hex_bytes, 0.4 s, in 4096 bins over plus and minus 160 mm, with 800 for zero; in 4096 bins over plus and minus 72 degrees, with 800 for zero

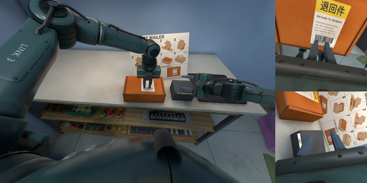R 248 374 407, -47 48 74, 2 -84 55, 50. L 53 399 407, 0 100 0, 100 0 -3, 17. Base. Camera 507, 0 74 67, 100 0 0

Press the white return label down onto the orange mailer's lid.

8008008008008008008B37FC43B52B8048037FF73D800800800
